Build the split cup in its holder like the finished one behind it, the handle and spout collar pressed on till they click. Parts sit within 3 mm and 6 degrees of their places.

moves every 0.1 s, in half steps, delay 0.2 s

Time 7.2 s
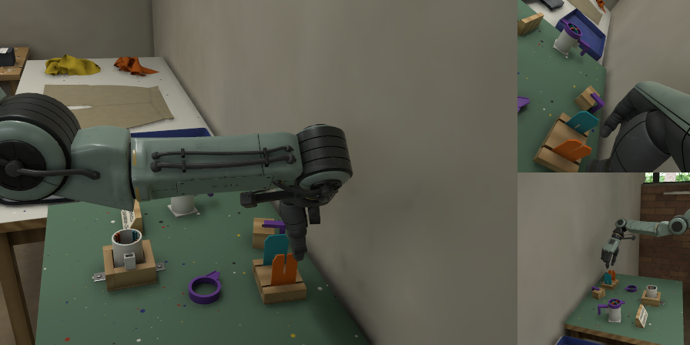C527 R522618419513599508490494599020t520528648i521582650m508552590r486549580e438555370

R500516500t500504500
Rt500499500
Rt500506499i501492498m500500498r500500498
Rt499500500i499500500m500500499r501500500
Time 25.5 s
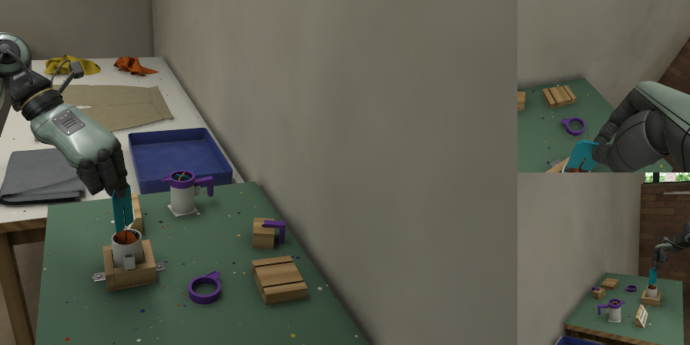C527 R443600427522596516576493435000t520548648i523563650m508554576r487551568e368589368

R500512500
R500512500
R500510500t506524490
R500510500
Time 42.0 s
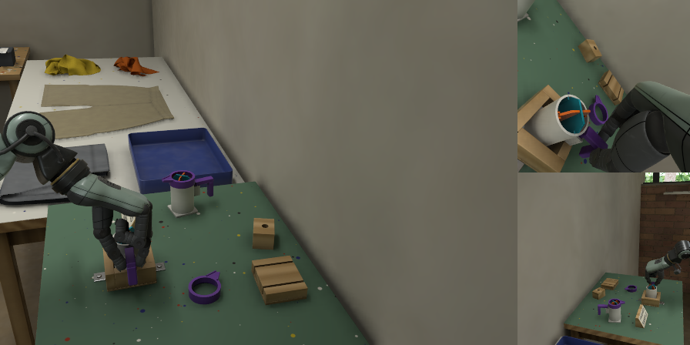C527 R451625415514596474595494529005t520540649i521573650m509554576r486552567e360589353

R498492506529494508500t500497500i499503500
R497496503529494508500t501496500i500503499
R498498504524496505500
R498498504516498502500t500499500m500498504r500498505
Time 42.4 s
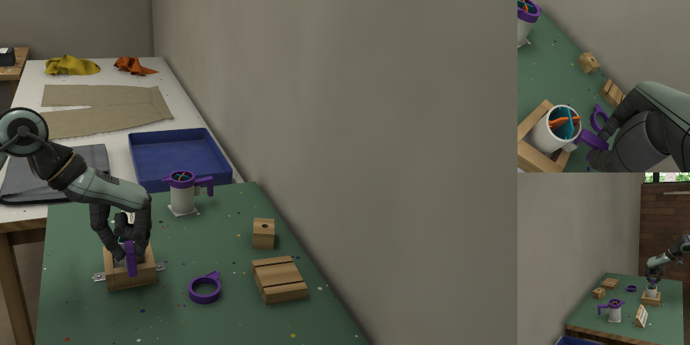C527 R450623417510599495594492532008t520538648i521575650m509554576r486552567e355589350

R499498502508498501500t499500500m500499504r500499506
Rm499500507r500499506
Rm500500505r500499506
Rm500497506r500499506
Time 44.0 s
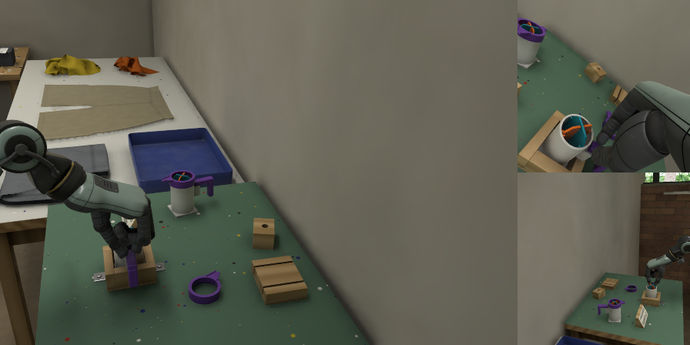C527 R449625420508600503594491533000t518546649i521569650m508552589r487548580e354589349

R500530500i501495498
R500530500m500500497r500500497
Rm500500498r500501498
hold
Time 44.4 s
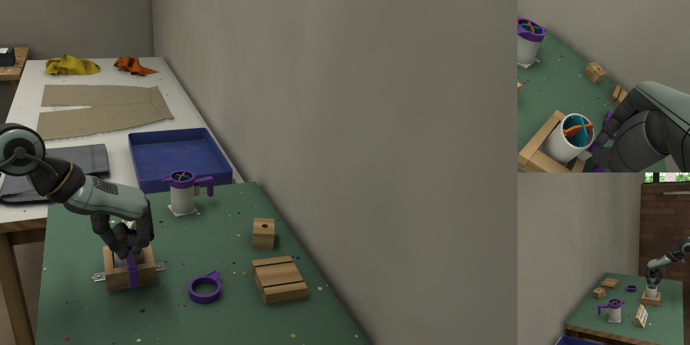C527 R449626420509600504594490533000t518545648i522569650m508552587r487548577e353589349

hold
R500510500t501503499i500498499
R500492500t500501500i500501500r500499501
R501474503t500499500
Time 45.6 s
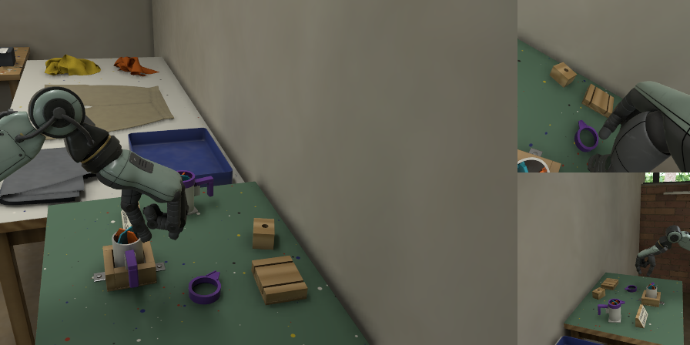C527 R468616417503600501600497505020t519529649i520584650m508552589r487548579e371589363

R558554489498526504500t500488500i500511500
R535554495499514502500t500488500i500511500
R513542499
R503524499499502497500i500504500
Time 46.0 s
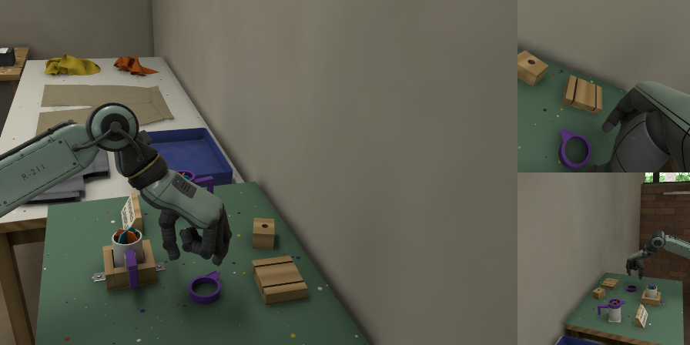C527 R481626415499600500599501486041t519515649i519598650m508553590r487548580e380587369

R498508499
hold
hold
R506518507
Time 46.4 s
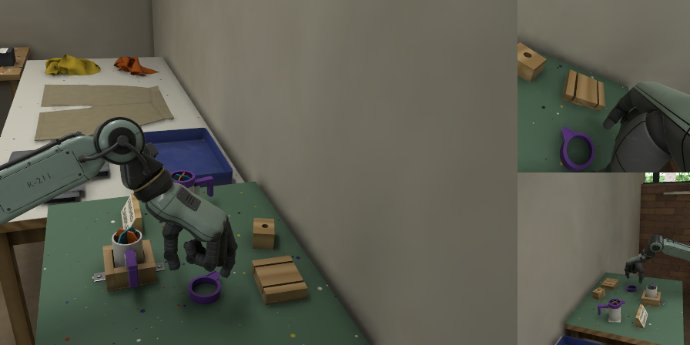C527 R481629415500600500599500485048t519510649i519602650m508553590r487548580e380587368

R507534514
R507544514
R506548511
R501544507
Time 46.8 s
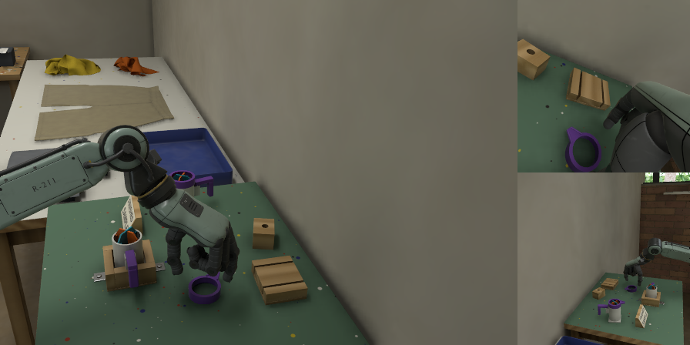C527 R483635417500600500599500485048t519510649i519602650m508553590r487548580e381587370

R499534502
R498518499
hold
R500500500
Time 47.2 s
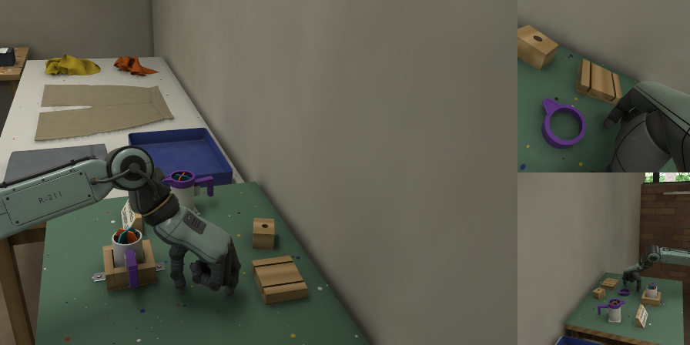C527 R483643418500600500599500485048t519510649i519602650m508553590r487548580e381587370

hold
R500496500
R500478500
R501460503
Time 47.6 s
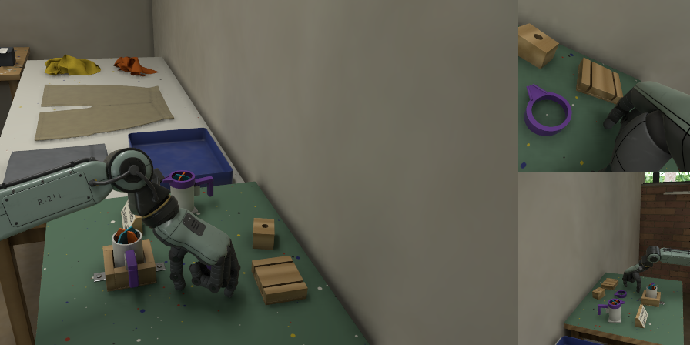C527 R483642418500600500599500485048t519510649i519602650m508553590r487548580e381587370

R501450518
R504448538500498500500
R506460563500494500500
R507476578499492502500
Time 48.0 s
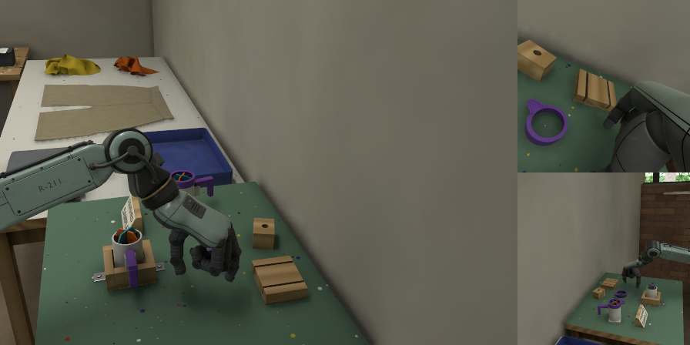C527 R483632422501600500599499486048t519510649i519602650m508553590r487548580e383586372

R506488565
R505496541502498501500
R501500518
hold
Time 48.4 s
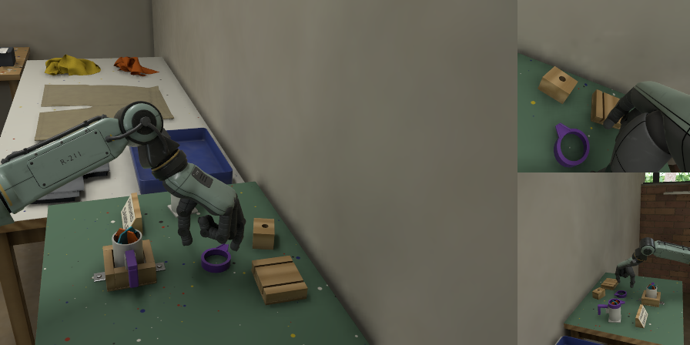C527 R485629436500600500599500490048t519510649i519602650m508553590r487548580e389584379

hold
hold
R504518510500498500500
R508534516
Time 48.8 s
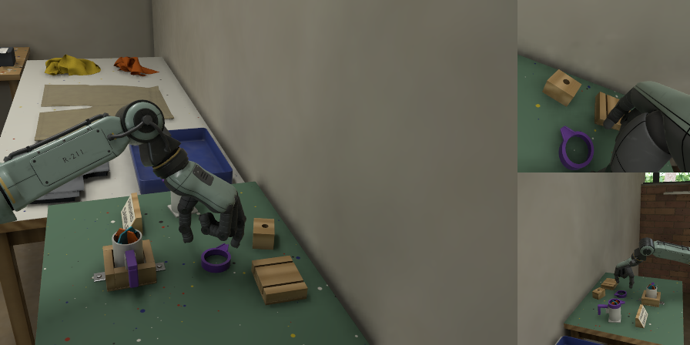C527 R485630437500600500600500490048t519510649i519602650m508553590r487548580e389583380

R508544516
R507548514
R503542508
R499534502
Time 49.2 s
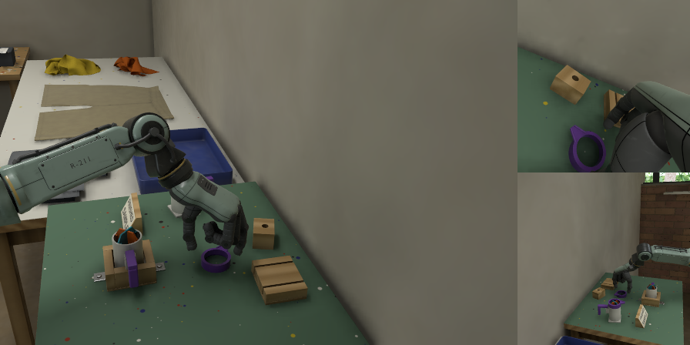C527 R486640440499600500600501491048t519510649i519602650m508553590r487548580e391582382

R498518499
hold
R500500500
hold
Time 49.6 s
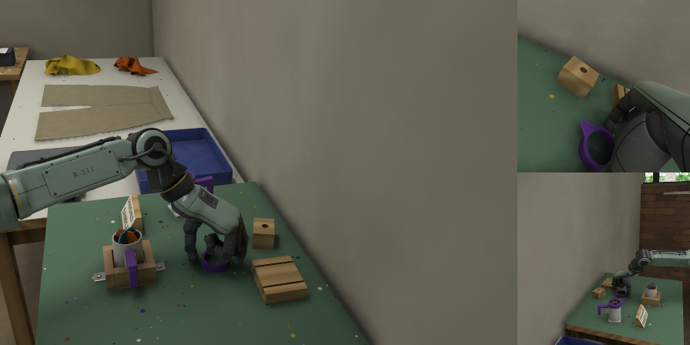C527 R486643440500600500600500491048t519510649i519602650m508553590r487548580e391582382

Rt500503500i500498500
Rt500506500i500495500
hold
Rt500505500i500495500
Rt500504500i500495500
Rt500504500i500495500
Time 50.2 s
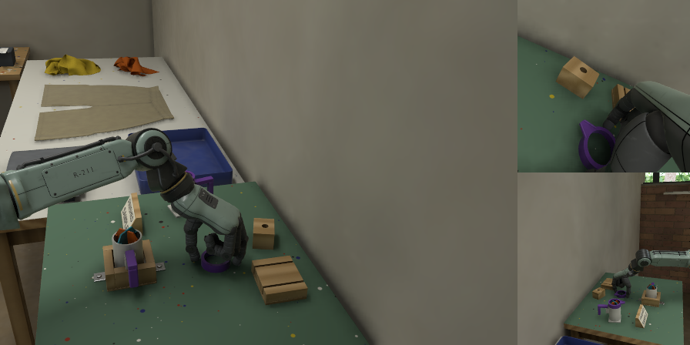C527 R486643440500600500600500491041t519515649i519597650m508553590r487548580e391582382

Rt500504500i500495500
Rt501500500i500499500
Rt501516498i502484498m500500498r500500498
Rt502532493i504468493m500499496r500500496
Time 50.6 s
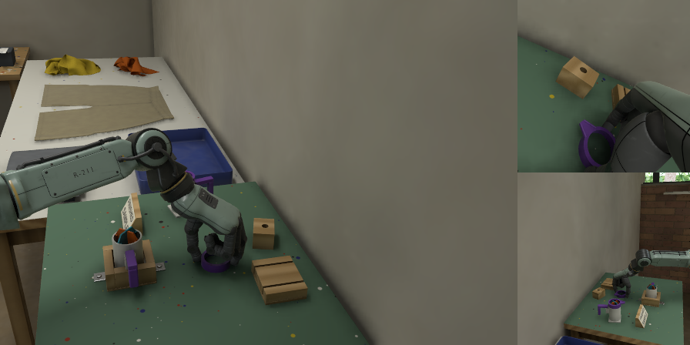C527 R486643440500600500600500491036t520518649i519593650m508553590r487548580e391582382

Rt503544487i506458486
Rt504543487m500500496r500500496
R500496500t505545486i508456485m500500496r500500497
R498478499m500500496r500500497
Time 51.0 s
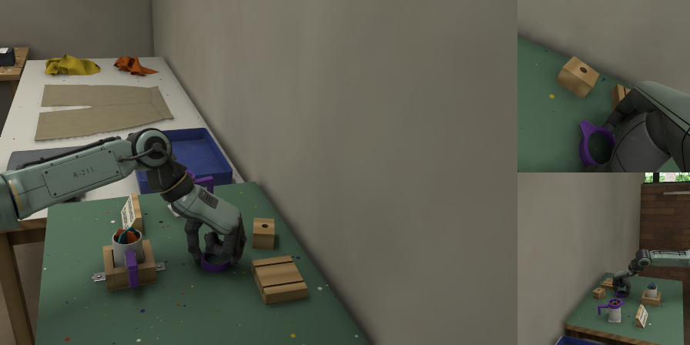C527 R486643440500600500600500491032t519520649i519591650m508552585r487548575e391582382

R496458498500498500500m500500496r500501497
R488436497500494500500
R476420495500488500500t513543486i493456483m500500496r500501497
R459418490501478498500t516542487i493456483r500501497
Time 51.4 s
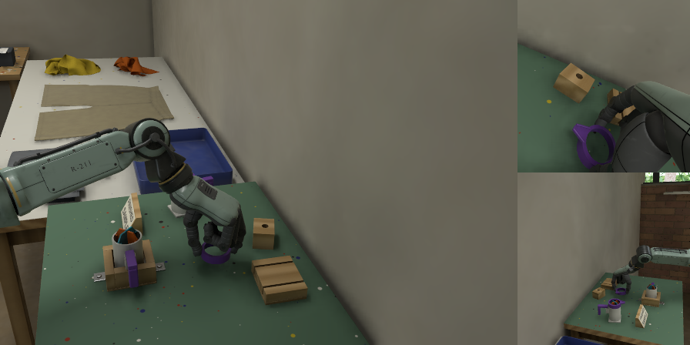C527 R484632439500600501600500494029t512523648i534590651m508552580r487549572e390583381

R443428485500470500500t518543487i494455483m500501497r500501497
R435440484500466500500t515544486i501456484m500501498r500501498
R431454483500464500500t505546485i507458486r500501498
R431466483500462500500
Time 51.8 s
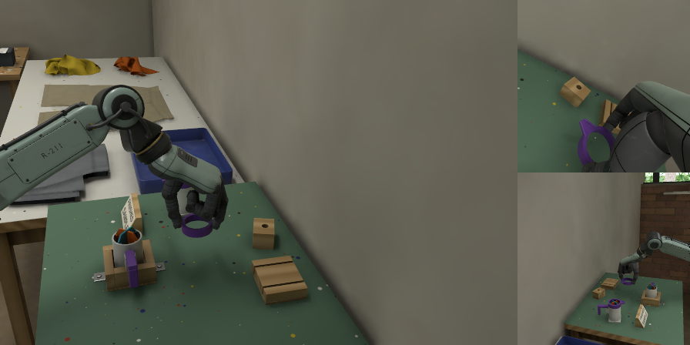C527 R474618437501600501599499514032t527520649i519590650m508553577r487550568e382586374

R431474483499462502500t499545485m500501499r500501499
R430480482499462502500
R431486483502464501500
R436498482502466501500t499545486i508457486
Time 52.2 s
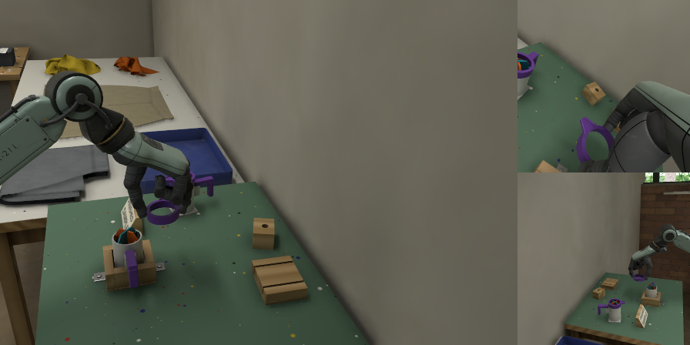C527 R458611433502600501591498541033t527521649i519591650m508554576r486552567e372589365

R441510485500468500500
R461524490499478502500
R483532495501490503500i492456483
R494522500t515543486i487456483
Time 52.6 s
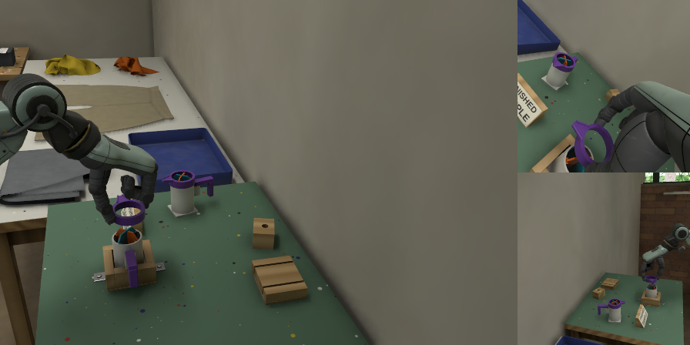C527 R446614430502600502579498561028t512524648i540588650m508554576r486552567e362590357

Rt518543486
R500500500i506457485
Rt504546485i507458486
R500502500500498500500
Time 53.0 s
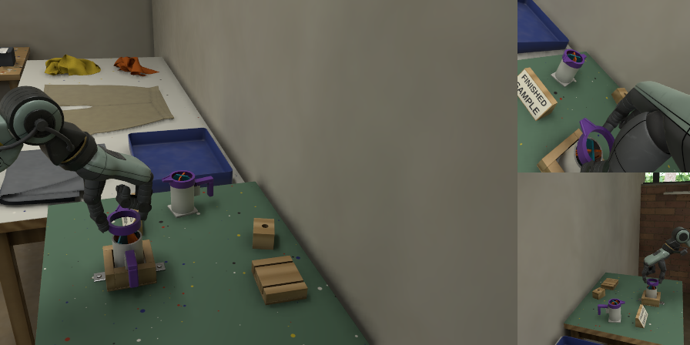C527 R445616430501600502579498561033t528520649i519590650m508554576r486552567e361590356

R501506498499494497500t499545486
R501512498499490493500
R499516497499490491500t498545485
R499516497501492492500
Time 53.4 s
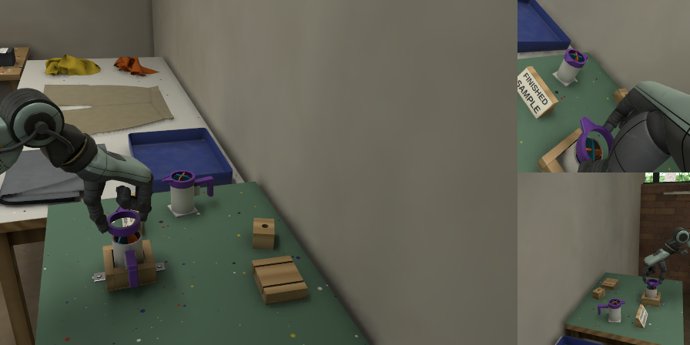C527 R446617430503600502576496565033t527520649i519590650m508554576r486552567e360589355

R499514497503494493500
R499514497502498494500t499545486i508457486
R498512499502500496500
R499506502
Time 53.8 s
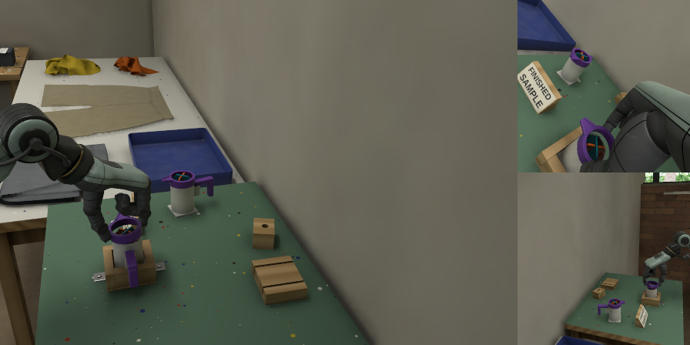C527 R445621429509600503573492568033t525521649i522591650m508554576r486552567e357589352

R503504503499500502500t509544485i489457483
R507502505498500504500t518542486i484458483
R507502505494500508500t522542486
R505504504489500511500i506458486
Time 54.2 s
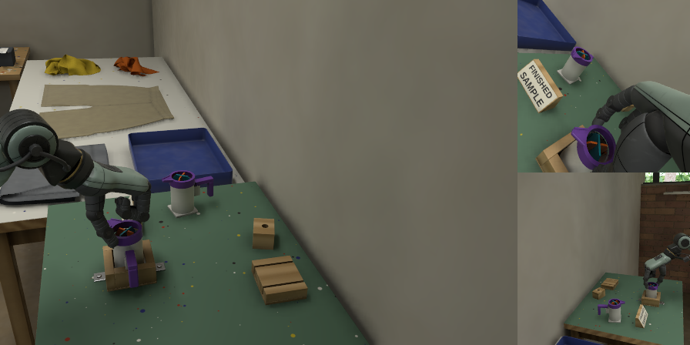C527 R446622430507600502573493568033t521520649i519590650m508554576r486552567e357589353

R503506503490500509500t504547485
R501504503493500508500t498546485
R498502499
R498502499
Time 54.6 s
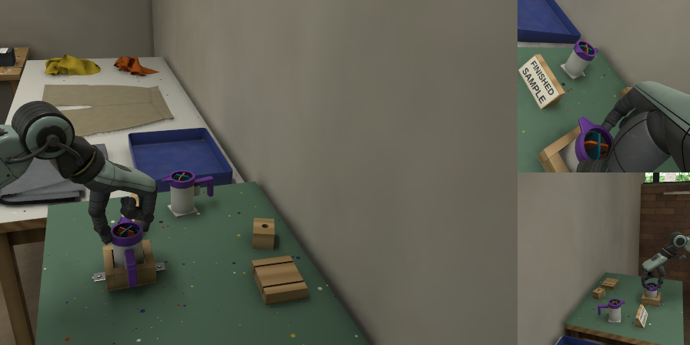C527 R446623430501600496573502568033t528520649i523590650m508554576r486552567e363590357

Rt502545486i503457485
hold
R500504500499502502500i497456484
R499504502500514500500t516544485i481458482
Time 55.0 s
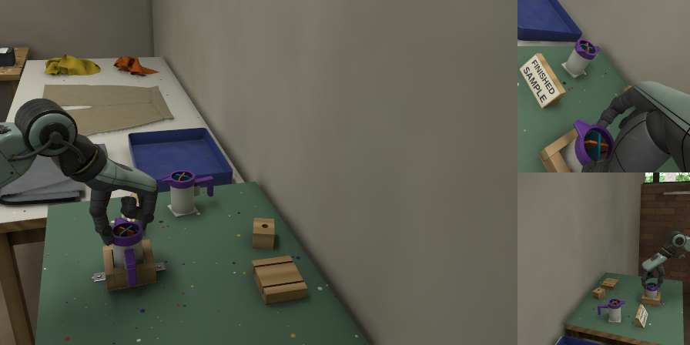C527 R447623430501600496573502568028t515522648i546586650m508554576r486552567e363590357

R499504502500524500500t522543486i486455481
R498508499500518500500t516545485i504457485
R500512500t504545486i507459487
R500518500t499545486
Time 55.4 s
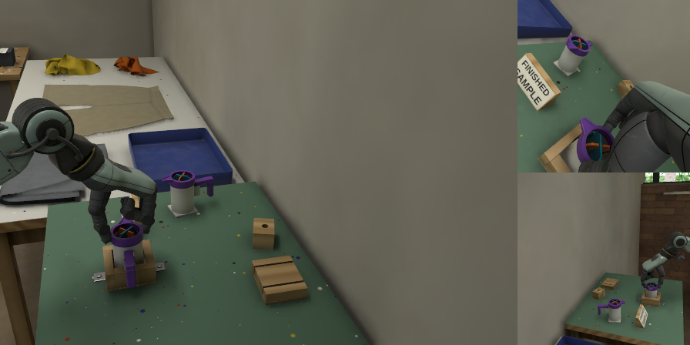C527 R446623430500600496581502559032t531521649i519590650m508554576r486552567e362590357

R499522502t497545486
R497526503
R497528503497500501500t494545486i506457485
R497528501
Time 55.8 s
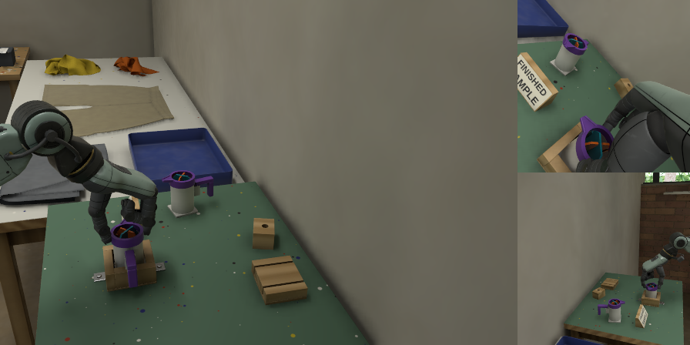C527 R447624430500600497581502558033t530521648i520590650m508554576r486552567e362589357

R498524499
R500510500
R500498500
R500496500
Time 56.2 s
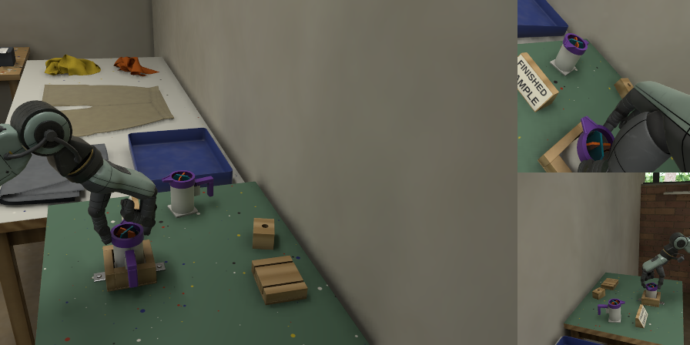C527 R446623430500600496581503558033t528520649i519590650m508554576r486552567e363590357

hold
hold
hold
R500498500500494500500
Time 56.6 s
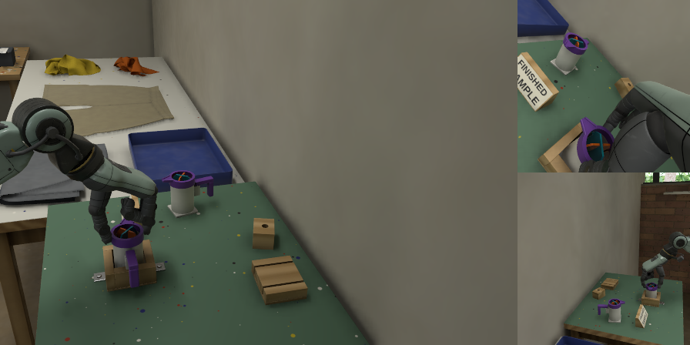C527 R446623430500600496581503558033t527520649i519590650m508554576r486552567e363590357

R500500500500490500500
R500500500500488500500
R499500502500488500500
R499500502500490500500
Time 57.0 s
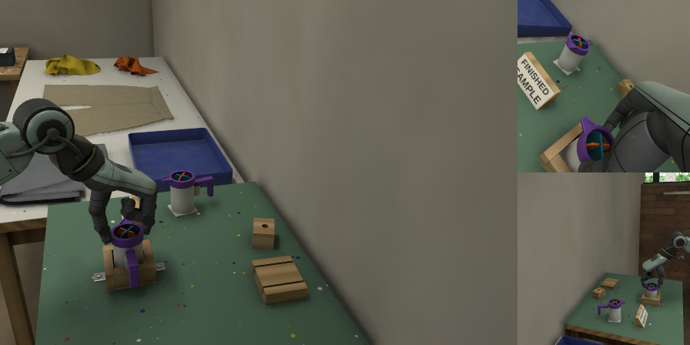C527 R446623430500600495578503563033t529520649i519590650m508554576r486552567e363590357

hold
R499500502500494500500
R499500502500492500500
hold
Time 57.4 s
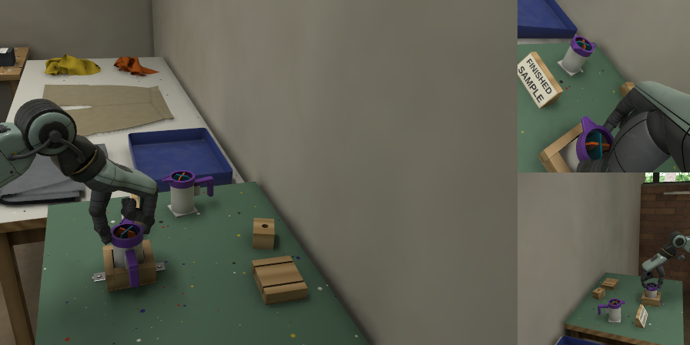C527 R447623430500600495576503565033t530520649i519590650m508554576r486552567e363590357

R500500500500500500500
hold
hold
hold
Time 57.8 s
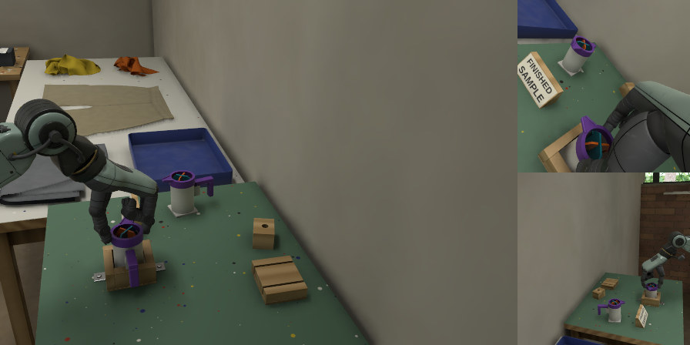C527 R447623430500600495576503565033t531521649i519590650m508554576r486552567e363590357

R500500500500496500500
hold
R499500502500492500500
R499500502500488500500t493545486
R499500502500486500500
R498500504500486500500
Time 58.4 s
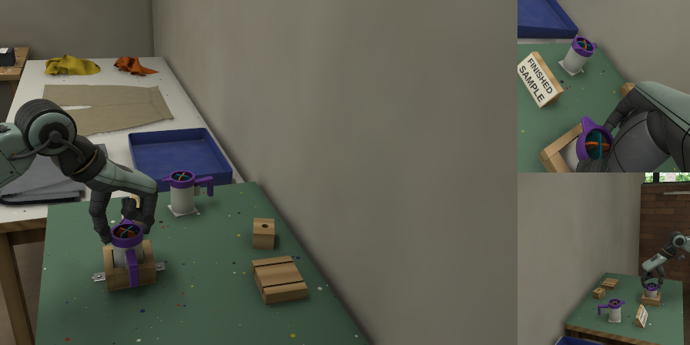C527 R447623430501600495574503567032t532521649i519590650m508554576r486552567e363590357

R497500503500486500500
R496500505502486501500t489545486
R496500505502484501500
R496500505500484500500
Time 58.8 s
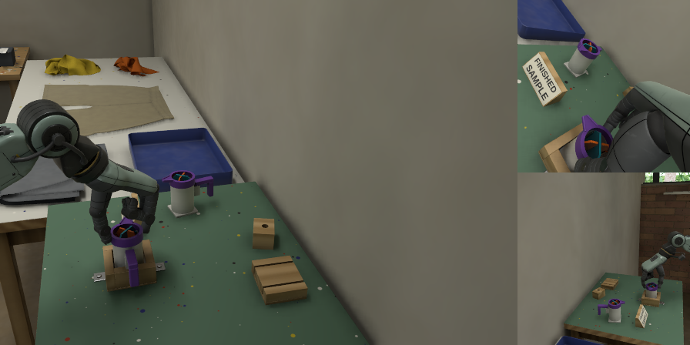C527 R447623430501600495569503572032t534521648i519590650m508554576r486552567e363590357

R498500504500484500500
R499500502499484502500
Rt489544486
hold
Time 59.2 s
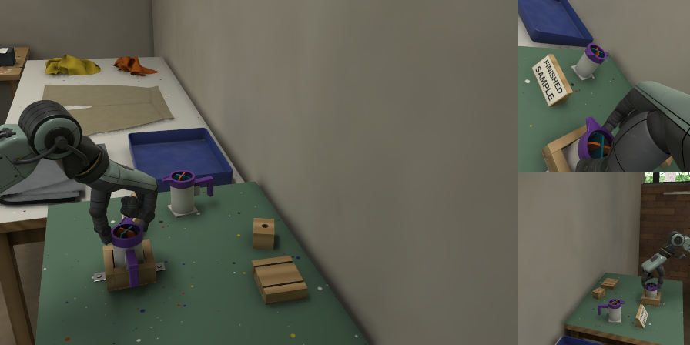C527 R446623431501600496563503577032t532522649i519590650m508554576r486552567e364590358

hold
R500500500500498500500t495527494i504472494
Rt499505500i501495500
Rt500499500i500501500
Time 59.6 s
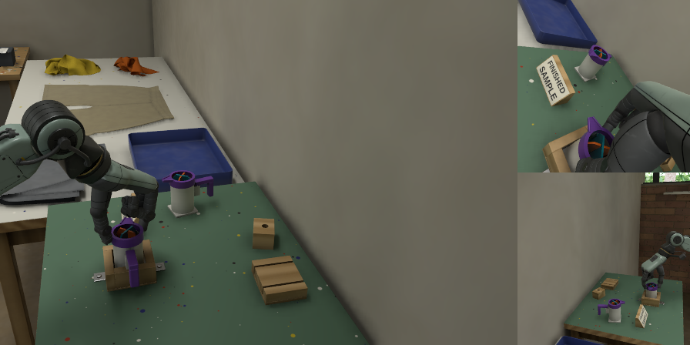C527 R446623431501600495563503578032t532521649i519590650m508554576r486552567e364590358

hold
Rt499500500
Rt499500500i500501500
Rt499497500i500503500
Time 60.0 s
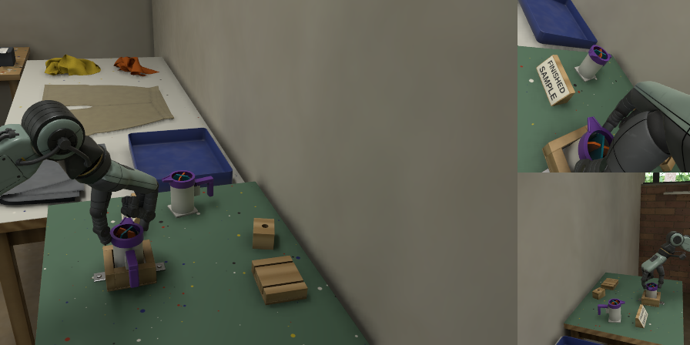C527 R446623431501600495562503579036t533519649i519593650m508554576r486552567e364590358

Rt493492500i500508500m500499506r500498505
Rt489490499i501509500m500498509r500497508
Rt489494500i501506500m500499510r500497508
Rt493499500i500501500m500500507r500499507
Rt497502500i500498500m500500505r500500505
